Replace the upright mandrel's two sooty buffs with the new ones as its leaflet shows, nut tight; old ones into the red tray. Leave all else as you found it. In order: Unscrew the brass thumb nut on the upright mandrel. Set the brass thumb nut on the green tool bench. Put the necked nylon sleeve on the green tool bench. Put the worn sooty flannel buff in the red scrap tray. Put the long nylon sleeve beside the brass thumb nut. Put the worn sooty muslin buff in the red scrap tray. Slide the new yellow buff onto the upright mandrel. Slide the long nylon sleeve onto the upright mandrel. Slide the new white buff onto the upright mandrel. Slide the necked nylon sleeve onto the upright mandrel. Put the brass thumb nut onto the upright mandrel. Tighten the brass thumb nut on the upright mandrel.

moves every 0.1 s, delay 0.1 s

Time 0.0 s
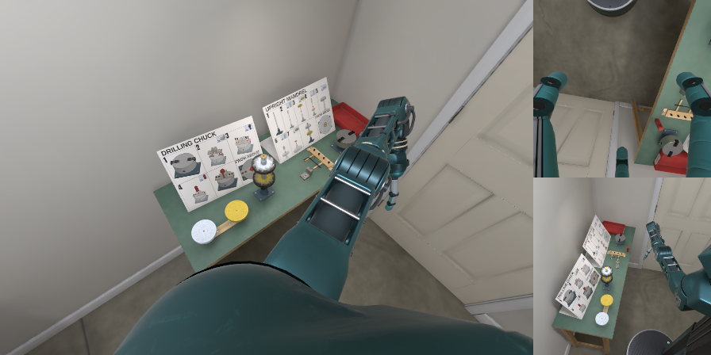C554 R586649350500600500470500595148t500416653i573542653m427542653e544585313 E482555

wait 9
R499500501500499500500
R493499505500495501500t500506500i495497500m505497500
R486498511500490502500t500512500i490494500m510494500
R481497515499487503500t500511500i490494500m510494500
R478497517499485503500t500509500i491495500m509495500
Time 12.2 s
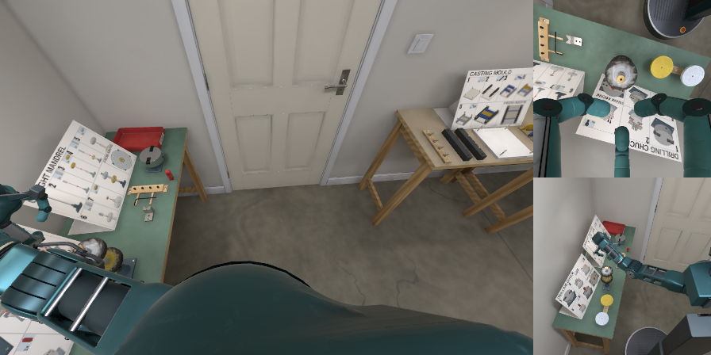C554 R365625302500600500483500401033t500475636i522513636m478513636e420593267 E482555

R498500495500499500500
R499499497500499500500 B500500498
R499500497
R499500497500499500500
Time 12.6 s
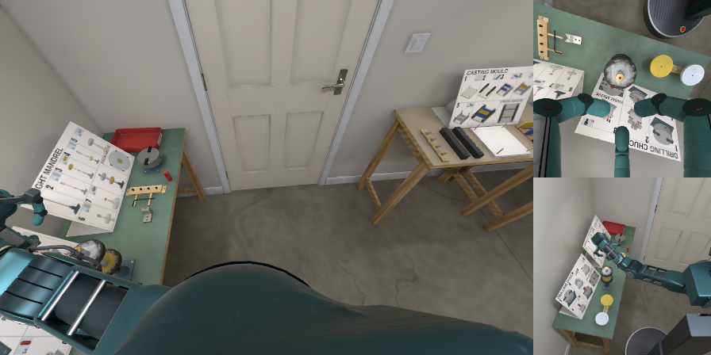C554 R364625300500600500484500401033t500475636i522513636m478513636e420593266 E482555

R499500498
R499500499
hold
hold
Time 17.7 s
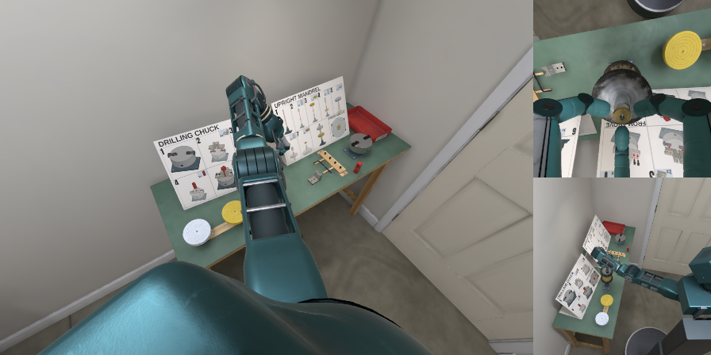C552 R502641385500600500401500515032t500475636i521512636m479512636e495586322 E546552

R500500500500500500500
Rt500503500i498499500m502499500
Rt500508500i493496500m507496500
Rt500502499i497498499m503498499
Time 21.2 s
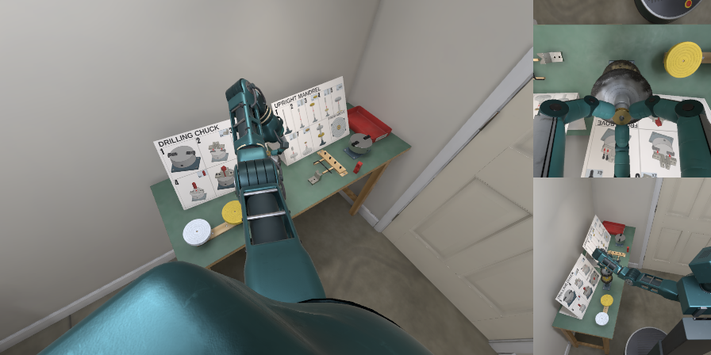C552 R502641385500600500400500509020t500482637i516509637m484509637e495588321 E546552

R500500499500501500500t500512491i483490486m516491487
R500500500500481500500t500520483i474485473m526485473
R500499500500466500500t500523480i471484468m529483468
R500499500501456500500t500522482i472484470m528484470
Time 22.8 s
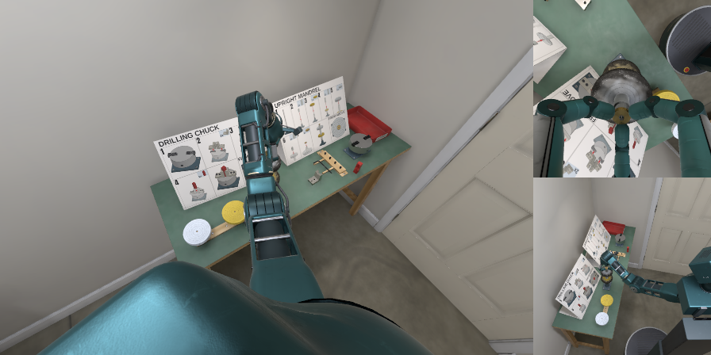C552 R502641385499600500423499436023t500480635i516509635m483510635e498608313 E546552

R500499500500554499500t500499502i499500501m500500501
R500499500500549499500t500500502m503498501
R500500501500543500500
R500500500500531500500i496498500m504498500
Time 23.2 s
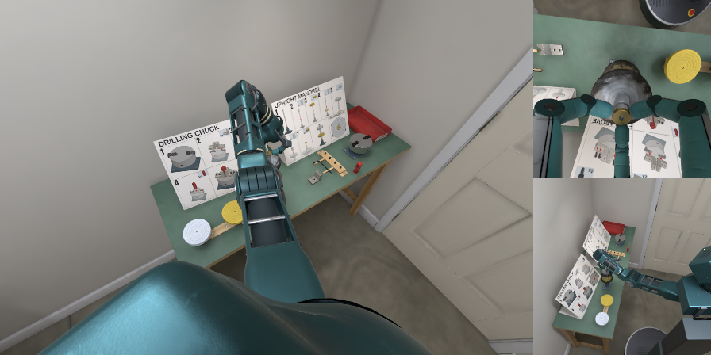C552 R502641385500600500400500502023t500478637i516509636m484509636e496591320 E546552

R501499499500515500500t500501500i499500500m501500500
R501500500500494500500t500512493i486492489m514492489
R501500500500476500500t500521485i476486477m524486476
R501500499500463500500t500523481i472484468m528484468
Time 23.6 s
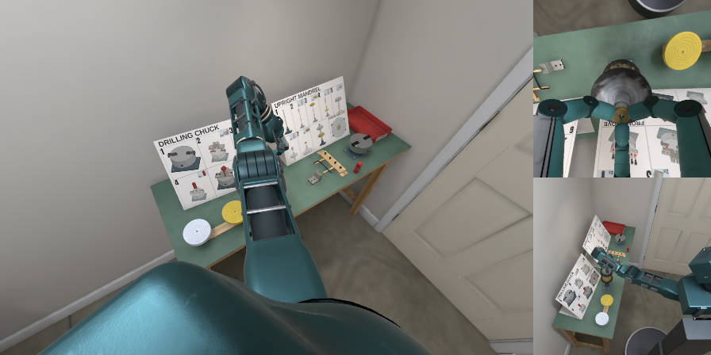C552 R502641385500600500400500500018t500482635i515508635m485508635e496592320 E546552

R501500499500453500500t500522483m528484469
R501500499500448500500
R501500499500446500500
R501500499500446500500t500522482
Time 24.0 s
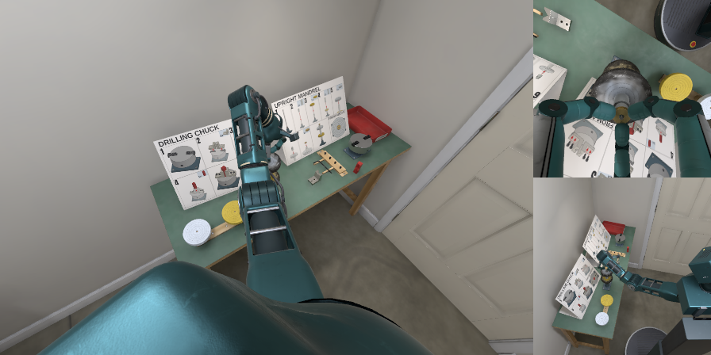C552 R502641385500600500418500443018t500482635i515508636m485508636e497605315 E546552

R501500499501446500500
R501500500501452501500t500515489i479488481m521488481
R501500500500471501500t500504498i494497497m506497497
R500500500500496501500t500499500i501500500m499500500
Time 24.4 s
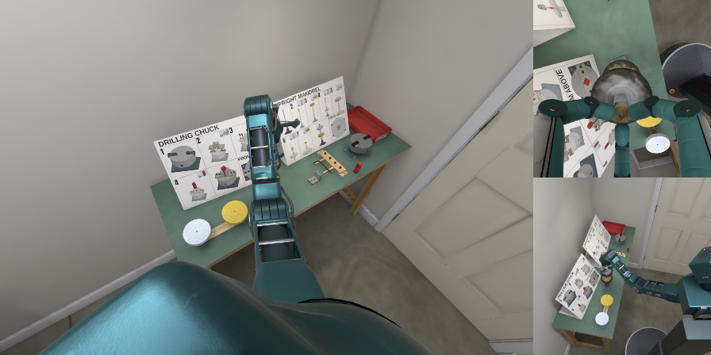C552 R502641385500600500477500403018t500482635i515508636m486508636e503614310 E546552

R500500500500524500500t500498500
R500501500500544500500t500497500i502501500m498501500
R500501500500553500500t500497500i503501500m498501500
R500500500500555500500t500497500i504502500m497502500
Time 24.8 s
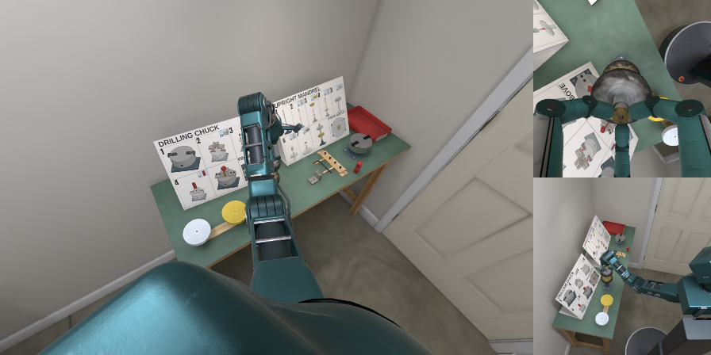C552 R502641385500600500432500426023t500479635i516509636m483510636e499610312 E546552

R500499501500554500500
R499499501500552500500t500505501i497498500m503498500
R500499500500547499500
R500500500500541499500m504498500
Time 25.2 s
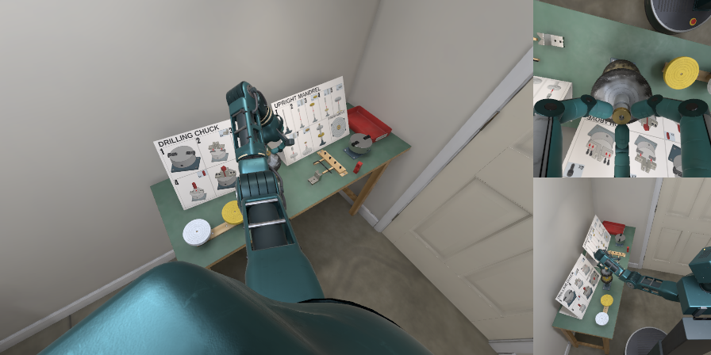C552 R502641385499600500401499484023t500480636i517510636m483510636e496599317 E546552

R500500500500526500500t500499501i496498501m499500500
R500500500500509500500t500508495i489494493m511493492
R500500500500488500500t500517487i479488480m522487480
R501500500500471500500t500519486i477487477m524486478
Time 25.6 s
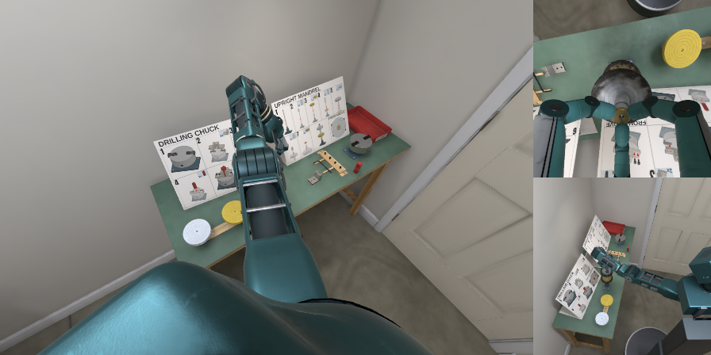C552 R502641385500600500400500508018t500483636i514508636m485509636e495589321 E546552

R500500500500459500500t500518486
R500500500500452500500t500520484i475486473m526485474
R500500500500448500500t500522482i473485470m528484471
R500500500500446500500t500522481i473484469m529483470
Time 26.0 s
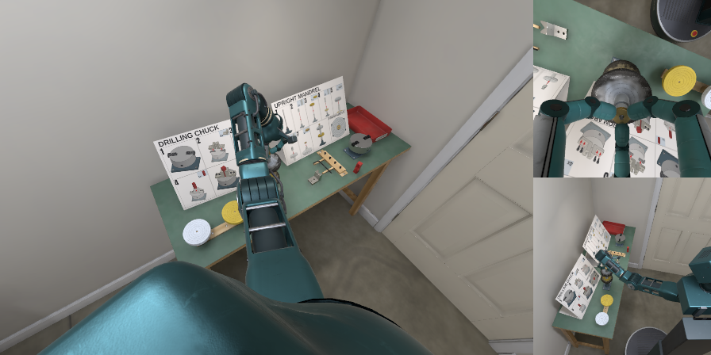C552 R502640385500600500416500446018t500483636i514508636m485509636e497606314 E546552

R500500500500445500500m528483470
R500500500500446500500t500521482i473485470m528484471
R500499500500458500500t500512492i484491487m517490488
R500499500500479500500t500499500i499500500m501500500
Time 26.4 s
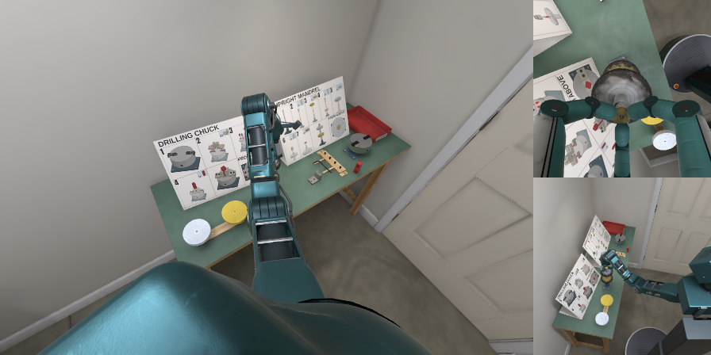C552 R502640385500600500473500404018t500483636i514508636m485509636e502614310 E546552

R499500500500505500500i501500500m499500500
R499500499500531500500t500498500i502501500m499501500
R499501499500548500500t500497500m498501500
R500501500500554500500t500497500i502501500m497502500
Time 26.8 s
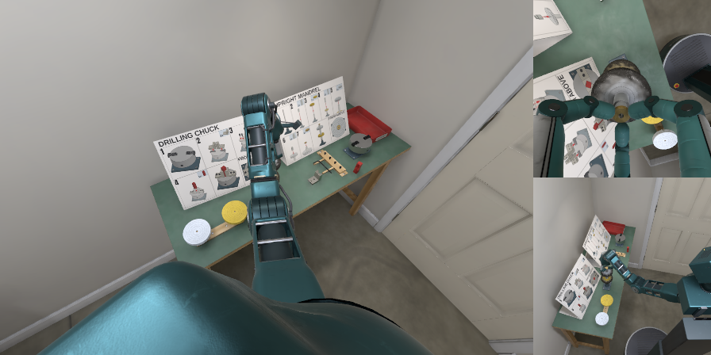C552 R502640385499600500443500418021t500480636i516509637m483510636e500611311 E546552

R500500501500555500500t500495500i505503500m497502500
R500499501499555499500
R500499500499551499500t500506501i495497500m504498500
R500499500500545499500t500506501i495497500
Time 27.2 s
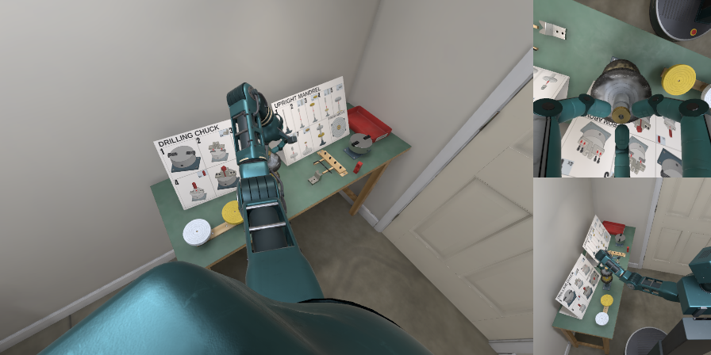C552 R502640385500600500402500480027t500478636i519511637m481511637e496597318 E546552

R501500500500537500500t500506500
R501499500500521500500t500501499i498499499m502499499
Rt500511492i485491488m514492489
R500501499500501500500t500515488i479488481m520488482
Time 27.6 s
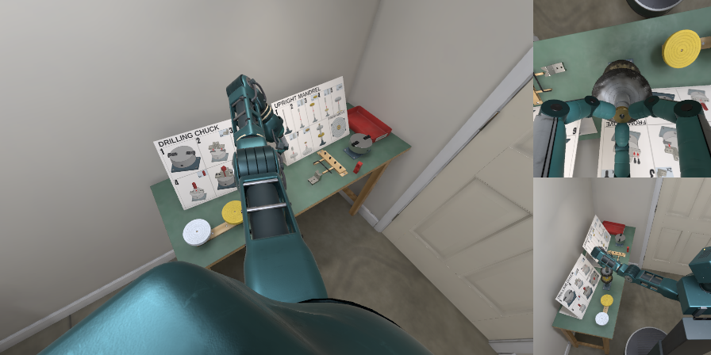C552 R502640385500600500401500515018t500483636i514508637m485509636e495586322 E546552

Rt500512492i482490485m517490486
hold
Rt500512491i481489484m518490485
R500501500500495500500t500513491i481489483m519489484
R500501500500481500500i480489483
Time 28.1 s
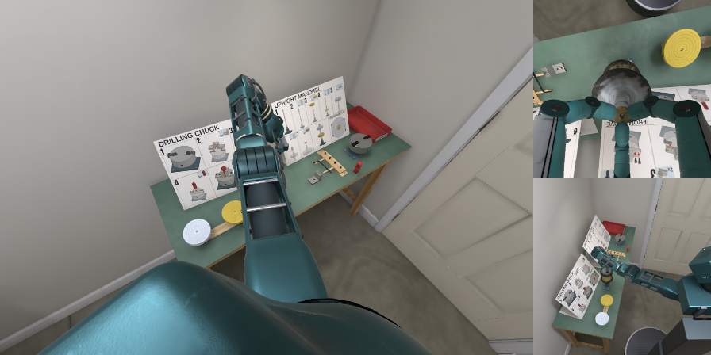C552 R502640385500600500401500515018t500483636i514508636m485509636e496586322 E546552

R500500500500468500500t500514490i480488482m520489483
R500501500500457500500i479488481
R500501500500450500500m521488482
R500501499501446500500t500515489i478487480m521488481
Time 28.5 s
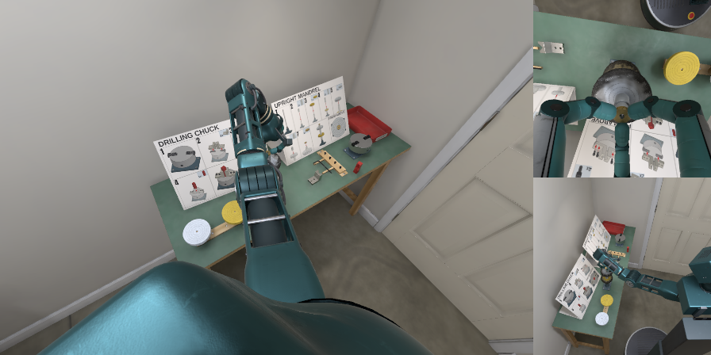C552 R502640385500600499406500467018t500483636i514508636m485509636e496603316 E546552

R500501499501445500500
R500501499500445500500t500516488i477487478m522487479
R500501499500447500500t500514490i479488482m520489483
R500500499500463500500t500506496i490495493m509495494
